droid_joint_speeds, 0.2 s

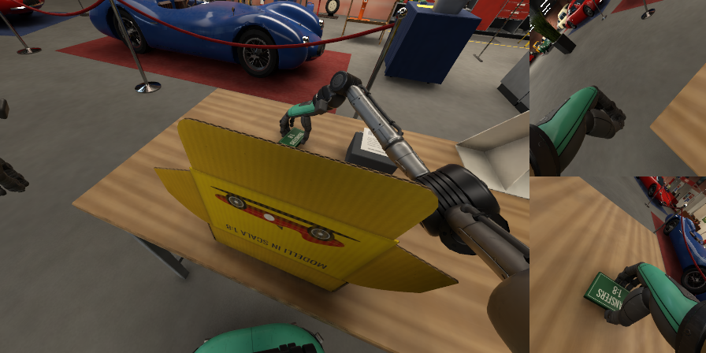R joints 71 26 -35 57 68 -73 -37, 695 -202 795, -3 3 -100, 67 74 0, 56, tips 15 10 125, 21 82 126, 4 81 125, -12 81 122, -27 79 109. L joints 65 91 -51 118 55 -76 75, 502 443 870, 2 -2 -100, -74 -67 0, 0, tips 14 -40 123, 22 -49 125, 4 -51 125, -12 -50 122, -28 -53 109. Torso joints 157. Base. Head -9 35. Camera 189 -13 1193, 64 -12 -76, -15 -99 4

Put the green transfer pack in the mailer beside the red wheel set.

[0.00, 0.00, 0.00, 0.00, 0.00, 0.00, 0.00, 0.57, 0.001, -0.016, 0.000, 0.000, -0.002, -0.002, -0.003, 0.019, 0.001, 0.000, -0.016, 0.000, 0.000, -0.014, 0.000, 0.00, 0.00, 0.00, 0.00, 0.00, 0.00, 0.00, 1.00, 0.000, 0.000, 0.000, 0.000, 0.000, 0.000, 0.000, 0.000, 0.000, 0.000, 0.000, 0.000, 0.000, 0.000, 0.000, 0.000, 0.000, 0.000, 0.00, 0.00, 0.00]
